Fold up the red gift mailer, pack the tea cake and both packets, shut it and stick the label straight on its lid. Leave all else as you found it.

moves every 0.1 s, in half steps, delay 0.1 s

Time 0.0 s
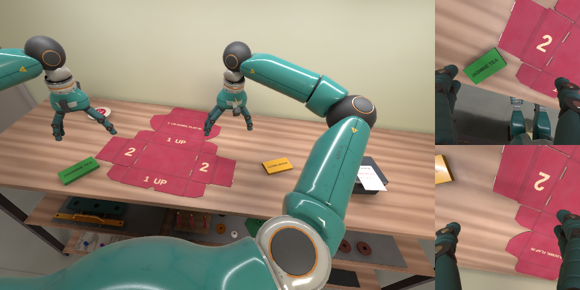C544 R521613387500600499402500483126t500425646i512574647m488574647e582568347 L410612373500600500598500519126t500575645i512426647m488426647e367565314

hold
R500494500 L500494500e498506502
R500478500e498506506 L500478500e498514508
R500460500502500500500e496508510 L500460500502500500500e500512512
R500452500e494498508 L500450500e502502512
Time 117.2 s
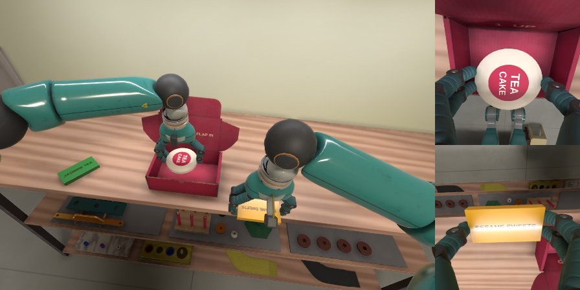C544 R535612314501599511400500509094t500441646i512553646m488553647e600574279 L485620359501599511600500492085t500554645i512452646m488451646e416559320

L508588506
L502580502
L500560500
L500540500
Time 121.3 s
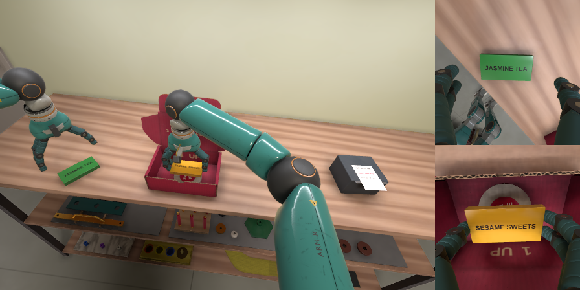C544 R488634360500600503400500509094t500441646i512553646m488553647e545582311 L396625363494600505569500573126t500574645i512427646m488427646e362561297

R500520500
R500512500t500508501i500493501m500494500
R500504500t500503500i500498500m500498500
Rt500499500i500501500m500501500
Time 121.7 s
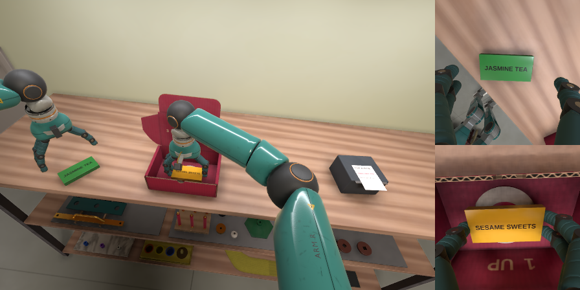C544 R488639360500600503400500509095t500441646i512553646m488553647e545585311 L396625363494600505569500573126t500574645i512427646m488427646e362561297

R500498500t500498500i500502500m500502500
R500496500t500497500i500503500m500503500
Rt500496500i500504500m500504500
Rt500493500i500509500m500509500
Rt500496500m500508500
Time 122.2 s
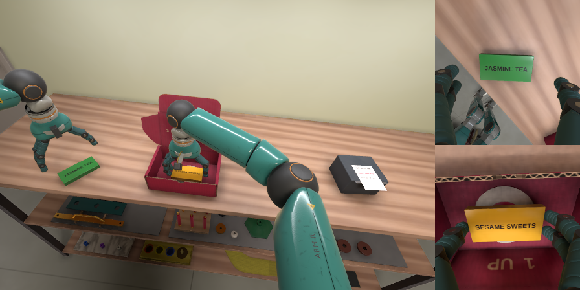C544 R488638360500600503400500509102t500437646i512557646m488556647e545585311 L396625363494600505569500573126t500574645i512427646m488427646e362561297

Rt500499500
hold
R500490500 L500508500
R500460500 L500534496
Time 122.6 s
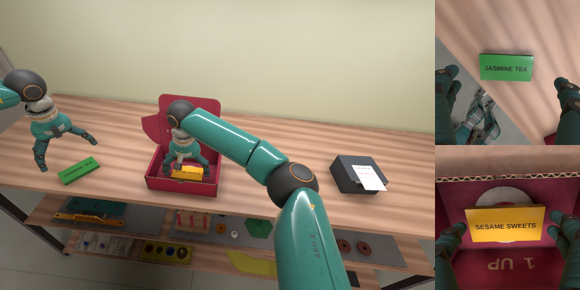C544 R488638360500600503400500509113t500434646i512564646m488564647e545585311 L396625363494600505569500573126t500574645i512427646m488427646e362561297

R500432500 L498558494
R504420498 L498568496500498498500
R512424494 L500560498
R526432486 L500548498
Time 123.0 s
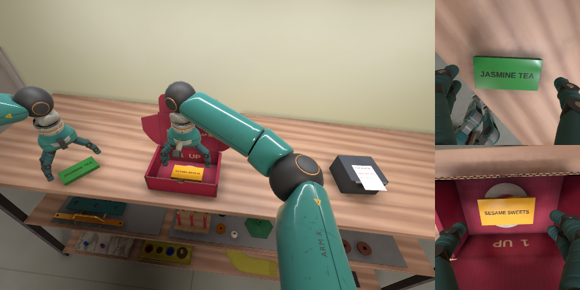C544 R488624360500600504400500509113t500434645i512564646m488564647e545579311 L396637363495600505568500573126t500574645i512427647m488427646e361564297

R542446476e544468490 L500532500t500493500i500506500m500507500
R556464470 L500518500t500487500i500512500m500513500
R564478466 L500508500t500488500i500512500m500513500
R570488462e572490476 Lt500491500i500511500m500511500
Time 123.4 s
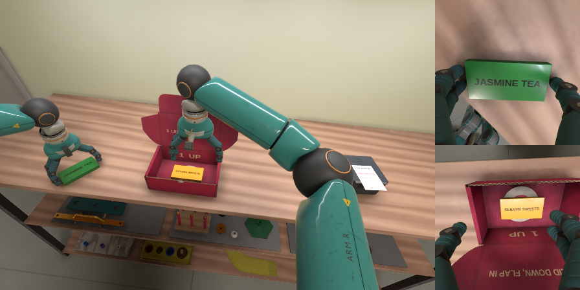C544 R498614355500600504400500509113t500434645i512564646m488564647e554572309 L396643363494600505568500573112t500565646i512436647m488436646e361567298

R570492462e578478467 L500504500t500497500i500499500m500507501
R570494462e570482466 Lt500506500m500508501
R570494464e566492464 Lt500501501i500504501m500505502
R570494462e568496458 Lt500496502i500508501m500508502
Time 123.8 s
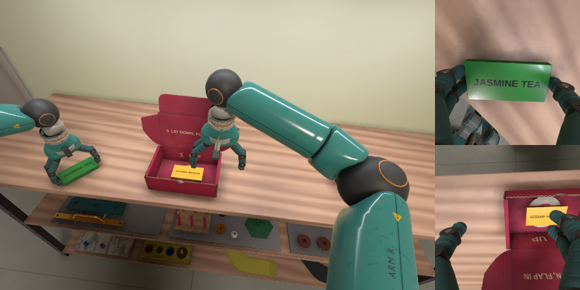C544 R513612346500600504400500509113t500434645i512564646m488564647e571569303 L396643362494600505568500573110t500565646i512437647m488438645e361567298

R570494462 Lt500488502i500512501m500512502
R570492462 Lm500513502
R568492464 L500498502m500513502
R564494466 L502490502i500510501e500486496
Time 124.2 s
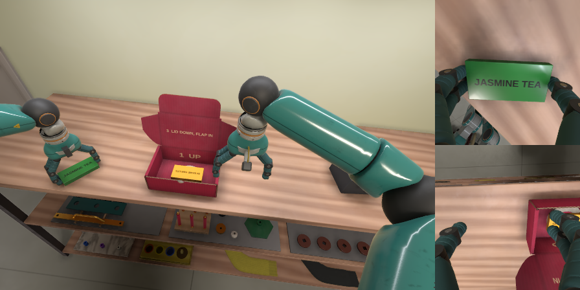C544 R529610338500600504400500509113t500434645i512564646m488564647e585569293 L396643362494600505568501573105t500562646i512441647m488440646e361568298

R554496472 L502480500m500511501e500482496
R534498482 L500472500t500490501m500509501e496490494
R516498490 L498474500e496492494
L498484500
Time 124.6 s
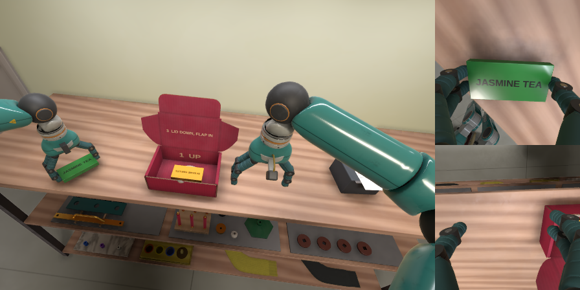C544 R538609333500600504400500509113t500434645i512564646m488564647e594568285 L396639363495600506568500573104t500564646i512442647m488442647e361565298

hold
hold
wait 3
L500500502
R498500502 L498502502
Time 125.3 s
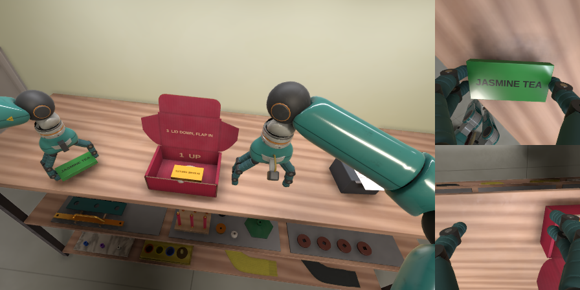C544 R539610333500600503400500509113t500434645i512564646m488564647e594567284 L396638362495600505568500573104t500563646i512442647m488442647e361564297

hold
hold
hold
L500456500
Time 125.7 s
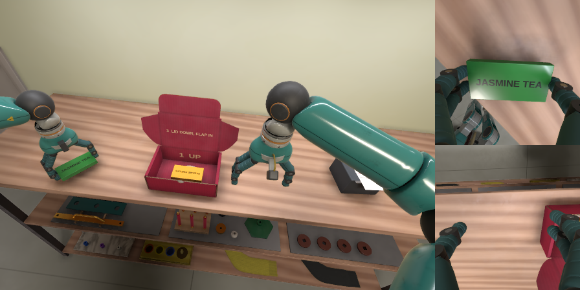C544 R538610333500600503400500509113t500434645i512564646m488564647e594567284 L396638363495600505568500573104t500563646i512442647m488442647e361564297

L502414500500502500500
L514402498500508500500
L530416496500514502500
L558442498502526502500
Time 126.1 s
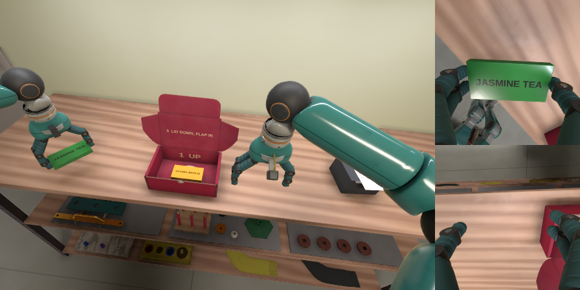C544 R538609333500600503400500509113t500434645i512564646m488564647e594567284 L398622362495600506571499571104t500563646i512442647m488442647e361560296

L582470497502536502500
L598488495500542500500e542488532
L600498495500542500500
L602500497502542500500
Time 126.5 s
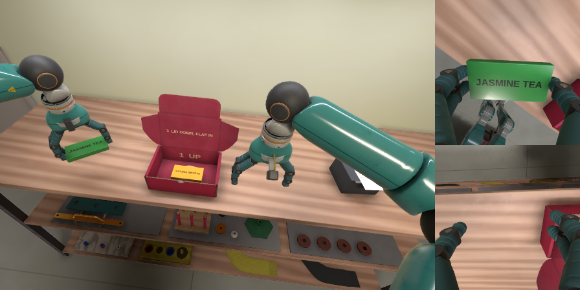C544 R538610333500600503400500509113t500434645i512564646m488564647e594567284 L415616362496600508587500549104t500563646i512442647m488442647e367557301

L602500497502542500500t500489502m500507501
L602500495502542500500
L600502495502542500500
L600500495502542500500
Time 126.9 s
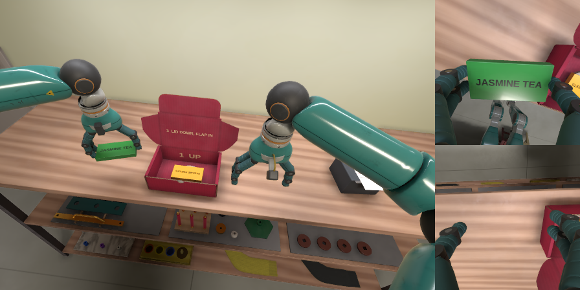C544 R538610333500600503400500509113t500434645i512564646m488564647e594567284 L438616361498599510598500520104t500563646i512442647m488442647e379557309

L600500497502540500500e568498528
L600500497502530500500e576494527
L602502495500522500500
L602502495500512498500
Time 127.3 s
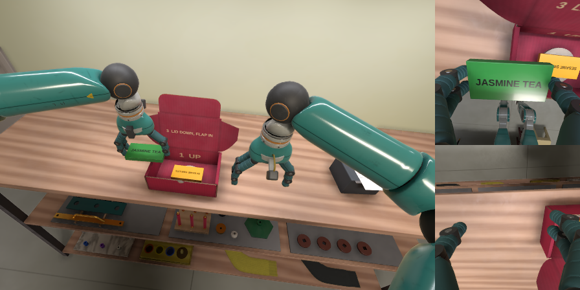C544 R538610333500600503400500509113t500434645i512564646m488564647e594568284 L459616361501599511600500494104t500563646i512442647m488442647e393557315

L600506497
L588522497
L572542496
R500500500 L544564498
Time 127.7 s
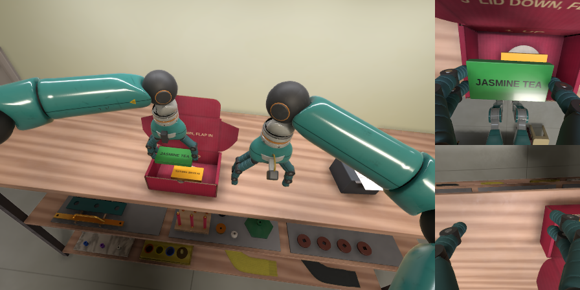C544 R538610333500600503400500509113t500434645i512564646m488564647e594568284 L480619360502599511600499490104t500563646i512442647m488442647e411559319

L520574500
L506564500
L502544500
L500526500
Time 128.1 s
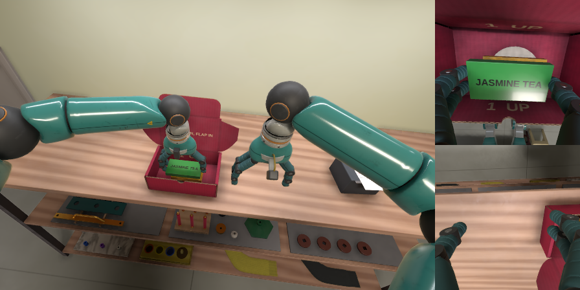C544 R538610333500600503400500509113t500434645i512564646m488564647e594568284 L484633360502599511600500490104t500563646i512442647m488442647e417567321

L500516500t500492501i500506500m500505500
Lt500497500i500502500m500502500
Lt500501500i500499500m500499500
Lt500502500i500498500m500498500
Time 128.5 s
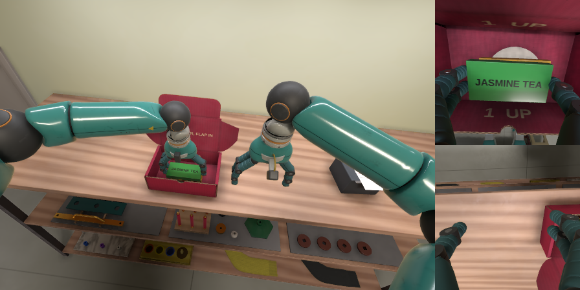C544 R538609333500600503400500509113t500434645i512564646m488564647e594568284 L484636360502599511600500490106t500564645i512441647m488441646e417569321

Lt500503500i500497500m500497500
Lt500504500i500496500m500496500
Lt500507500i500491500m500491500
Lt500504500
hold
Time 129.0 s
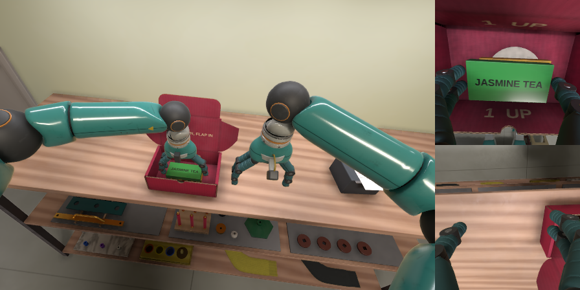C544 R538609333500600503400500509113t500434645i512564646m488564647e594568284 L484636360502599511600499490121t500571645i512433647m488433646e417569321

Lt500499500
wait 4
L500498500
hold
L500498500
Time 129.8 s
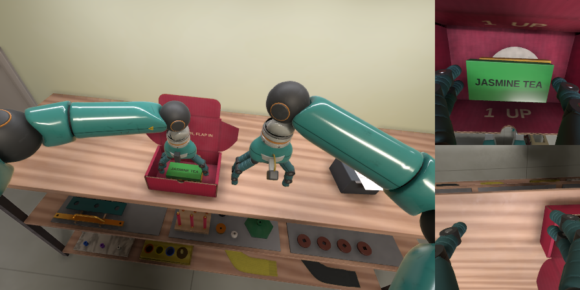C544 R538609333500600503400500509113t500434645i512564646m488564647e594568284 L484636360502599511600499490123t500571645i512430647m488430646e417569321

L500498500
hold
hold
hold
R486492512504482502500 L498470494
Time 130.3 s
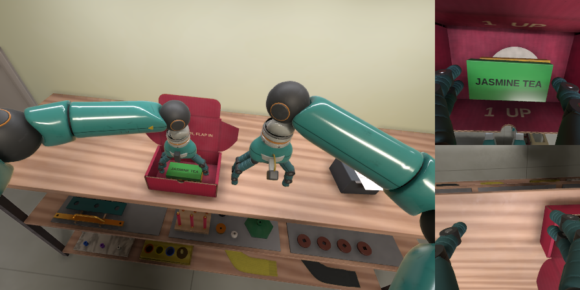C544 R538609333500600503400500509113t500434645i512564646m488564647e594568284 L484635360502599511600499490123t500571645i512430647m488430646e417568321

R472484524508464506500t500505500i500495500m500496500 L496440490t500495500i500504500m500505500
R464478530510456506500t500513500i500487500m500488500 L494424490t500487500i500512500m500513500
R466480530512456506500m500488500 L488428490500502502500i500512500m500513500
R466480532512456506500t500509500i500488500m500488500 L476434492502514500500t500491500i500511500m500512500e472458490
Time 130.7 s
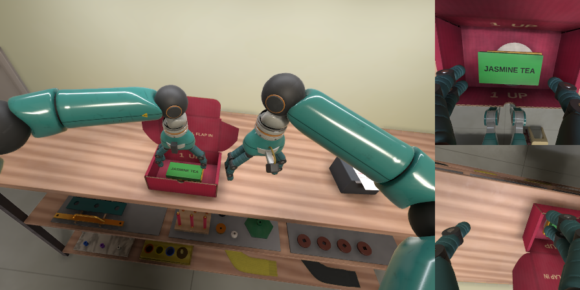C544 R532606338495600508401496484097t500442646i512556646m488557647e592568287 L483623359502599512600499490107t500562646i512438647m488439647e415563320

R468480532510456506500t500505500i500487500m500488500 L464440494504528496500t500495500i500511500m500512500
R466480532510456506500t500504500i500487500m500488500 L450448498506542494500t500496500i500512500m500513500
R468482532510456508500t500505500i500488500m500488500 L440458500508554492500t500495500i500512500m500512500
R474480534510456508500t500508500i500488500m500488500 L434464502510562490500t500493500i500512500m500512500
